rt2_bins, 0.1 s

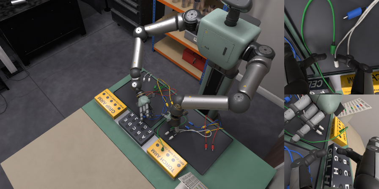R 620 -43 95, 25 89 -38, 69 11 71, 23, tips 0 -21 129, 23 99 132, 0 20 131, -23 99 132. L 549 71 30, -1 -5 -100, 34 94 -5, 23, tips 0 21 129, 23 -102 129, 0 -20 131, -23 -103 129. Base. Camera 1116 421 1271, -39 -44 -81, -73 68 -1

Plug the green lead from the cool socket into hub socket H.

0 128 128 128 128 128 128 208 128 128 128 128 128 128 128 128 128 128 128 128 128 128 122 128 128 128 208 128 128 128 128 128 128 128 128 128 128 128 128 128 128 128
